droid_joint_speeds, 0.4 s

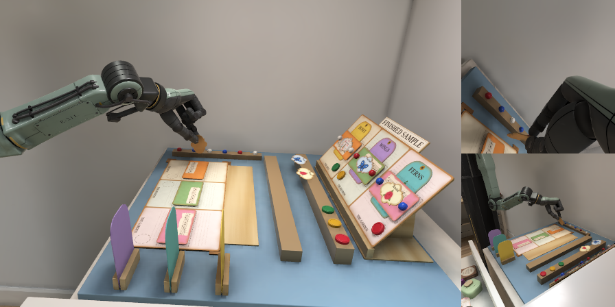R joints 1 -2 116 36 -61 -69, 606 108 111, 58 0 -82, 46 83 33, 0, tips 20 38 148, 23 57 149, 8 53 81, -13 50 72. Torso joints 616. Camera 440 -684 378, 30 88 -37, 95 -31 4

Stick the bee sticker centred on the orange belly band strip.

[-0.17, 0.11, 0.03, -0.46, -0.25, 0.17, 1.00, 0.000, 0.009, 0.001, 0.002, -0.005, -0.004, 0.000, 0.000, 0.003, 0.000, -0.001, 0.003, 0.000]
